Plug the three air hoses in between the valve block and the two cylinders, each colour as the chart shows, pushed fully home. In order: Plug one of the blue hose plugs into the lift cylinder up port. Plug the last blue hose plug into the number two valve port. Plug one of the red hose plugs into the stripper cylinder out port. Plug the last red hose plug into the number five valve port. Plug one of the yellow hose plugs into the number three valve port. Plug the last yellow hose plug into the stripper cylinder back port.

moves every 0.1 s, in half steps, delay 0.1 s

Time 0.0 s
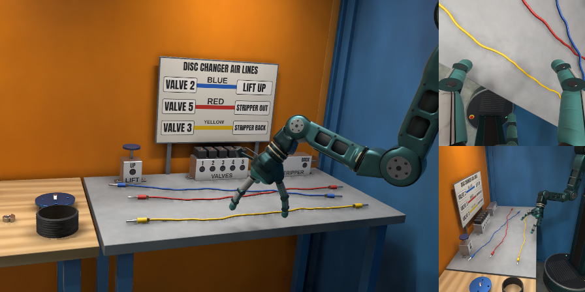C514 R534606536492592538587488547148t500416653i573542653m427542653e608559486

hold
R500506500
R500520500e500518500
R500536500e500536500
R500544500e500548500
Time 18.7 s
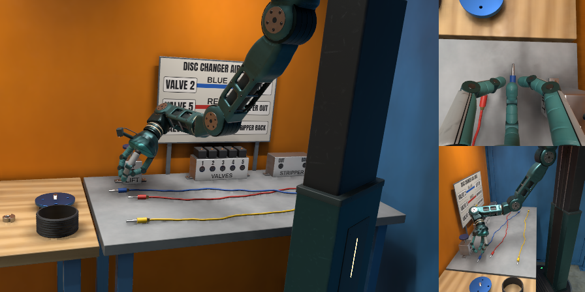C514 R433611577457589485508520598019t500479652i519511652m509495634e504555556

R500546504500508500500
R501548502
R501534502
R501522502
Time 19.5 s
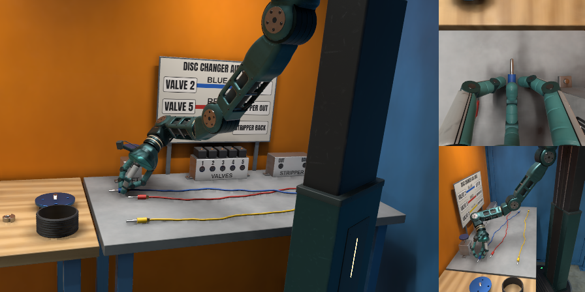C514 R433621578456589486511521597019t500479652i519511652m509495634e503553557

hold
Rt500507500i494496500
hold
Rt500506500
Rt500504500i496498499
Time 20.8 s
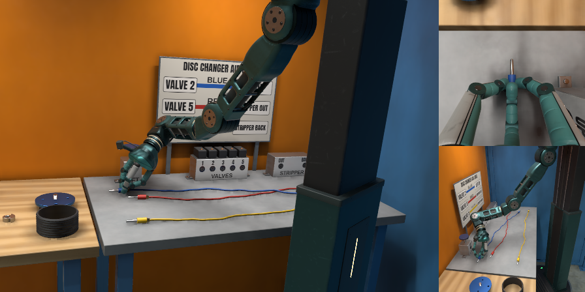C514 R433621578456589486511521597010t500486652i513508653m509495634e503553557

Ri487493492
hold
hold
hold
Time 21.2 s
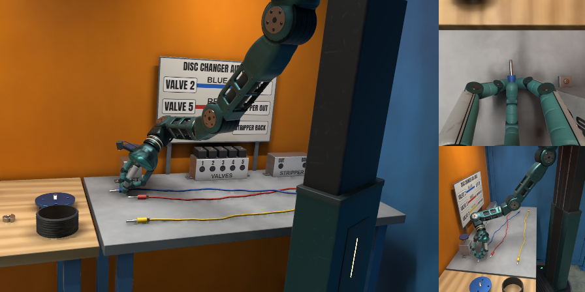C514 R433621578456589486511520597010t500486650i513508652m509495634e503553557

R500498500
hold
R500496500
hold
R500496500
R500494500
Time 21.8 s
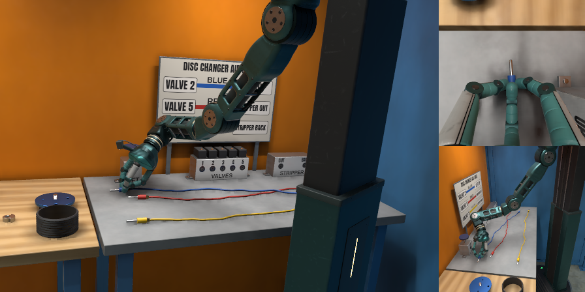C514 R433621578457589486511520597010t500486650i513507652m509495634e503553557

R500490500
R500488500
R500482500
R502474499499502498500
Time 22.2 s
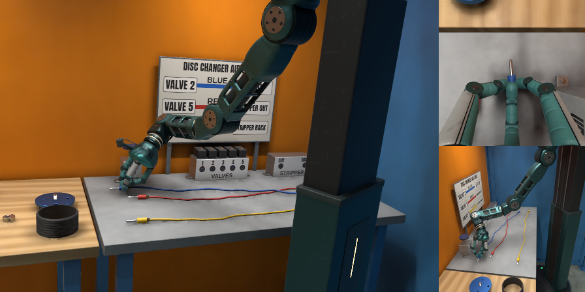C514 R433619578457589486511520597010t500486650i513507652m509495634e503554556

R500466500
R502464499500508500500
R504466498500516500500
R507476496497526499500
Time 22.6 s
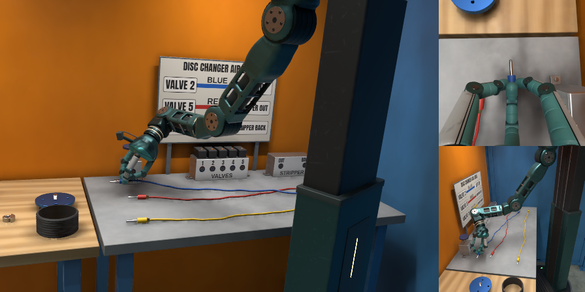C514 R433612578457589488515520597010t500486650i513507652m509495634e506557553

R507486496497534499500
R510496497497538499500
R510498497497540499500
R510498497498540501500
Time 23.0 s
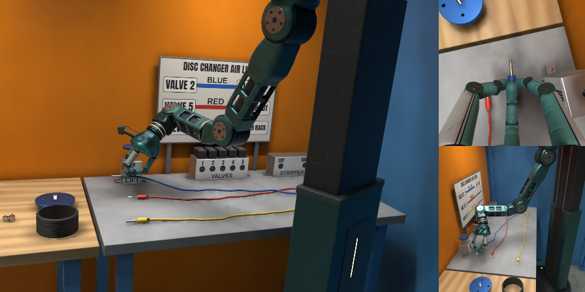C514 R435609577456590497538522590010t500486650i513507652m509495634e513562546

R509498495498540501500
R509500495498538501500
R509500495497538499500
R507498496496540500500
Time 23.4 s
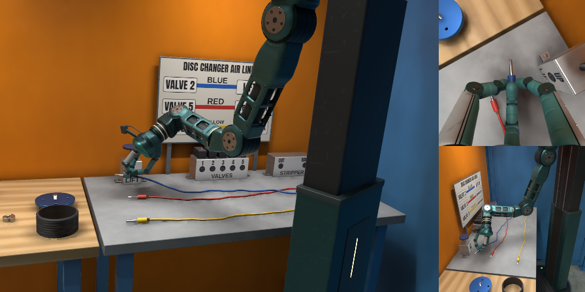C514 R436609577456590508561523576010t500486650i513507652m509495634e519566538

R507498496496540502500
R507498496498540501500
R507498496498540501500
R505498497498540501500
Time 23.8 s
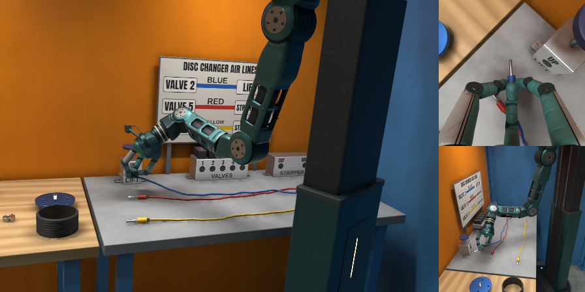C514 R438609577460590517580525555010t500486650i513508652m509495634e524568532

R506498499498538501500
R506498499499538503500
R506498499499540503500
R507500496498540501500
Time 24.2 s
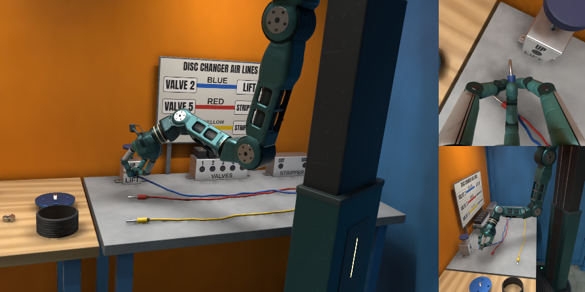C514 R439608577465590526591527530010t500486650i513508652m509495634e528570527

R505498497498540501500
R504498498499540503500
R504498498497538504500
R502502504497534504500
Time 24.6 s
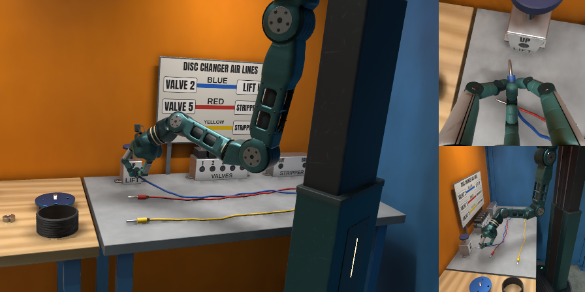C514 R441608577473590534596528503010t500486650i513508652m509495634e530570524

R497510513498528501500
R494516519500518500500
R492516520500508500500
R495514516
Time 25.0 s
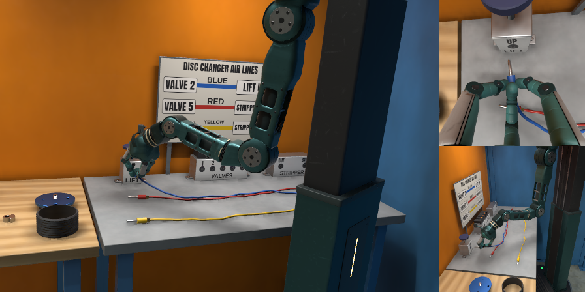C514 R440610579478590537595529487010t500486650i513508652m509495634e528570525

R496508511
hold
hold
hold
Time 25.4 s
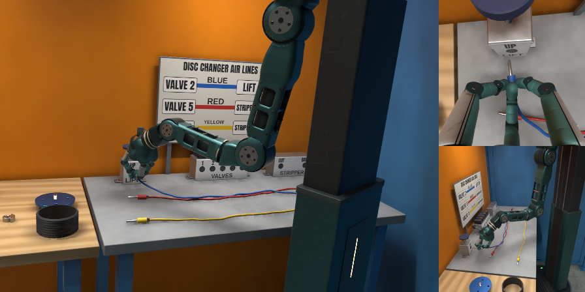C514 R440612581478590537595529486010t500486650i514508652m509495634e527569526

R499500512500508500500
R497500521500514500500
R495498521
R496500515
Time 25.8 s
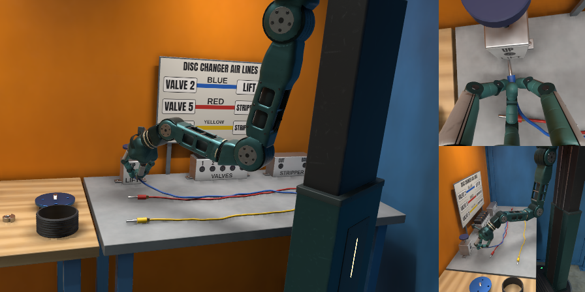C514 R439612584480590539594529481010t500486650i514508652m509495634e525569527

R496500511
R496500509
R496500506
R498500505
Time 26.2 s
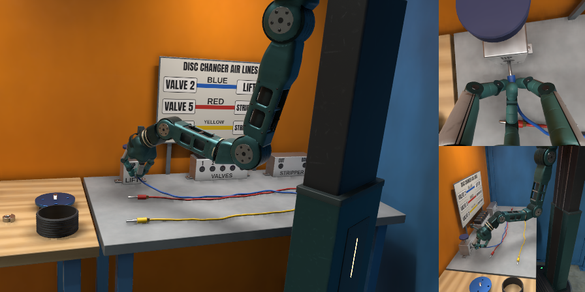C514 R438612586480590539594529481010t500487650i514508652m509495634e524569528

hold
hold
hold
R498498501
R496500502
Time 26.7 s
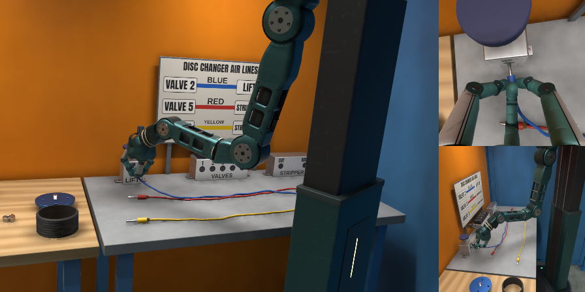C514 R438612586480590539594529481010t500487650i514508652m509495634e523569528

R496500504
R495500507
R495498512
R495498512
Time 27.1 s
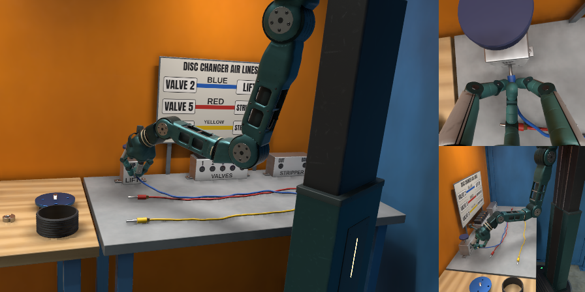C514 R438612587480590539594529481010t500487650i513508652m509495634e522568529

R494498514
R494498514
hold
hold
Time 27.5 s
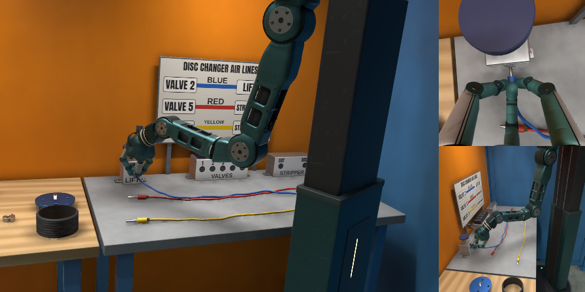C514 R437612588480590538594529481010t500487650i513508652m509495634e521568530

hold
hold
R498498505t500497501i503502500
Rt500493500i509505500
